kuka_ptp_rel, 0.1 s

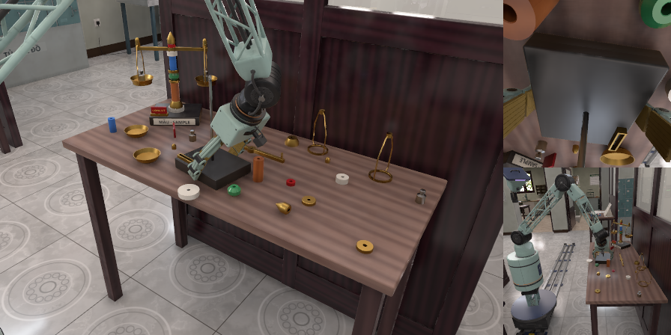R joints 23 45 107 51 43 42, 776 -119 783, 16 51 -85, -95 30 0, 139. Torso joints 11. Base. Camera -105 -638 1365, 79 36 -50, 42 -91 2

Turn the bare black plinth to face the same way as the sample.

PTP_REL {A1 0.03, A2 -0.37, A3 -0.02, A4 -0.31, A5 0.25, A6 0.40}
GRIP(129.4)
